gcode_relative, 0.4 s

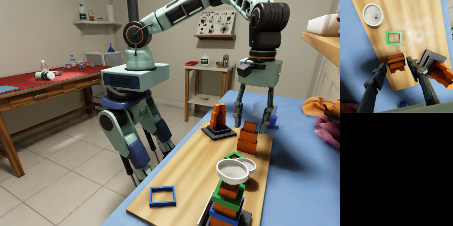R 537 -203 110, -1 -1 -100, -99 15 1, 58. Camera 547 -771 369, -40 83 -39, 90 43 -2

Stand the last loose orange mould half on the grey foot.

G91 G1 X0.0 Y0.0 Z0.0 A0.0 B0.0 C0.0 S16.0
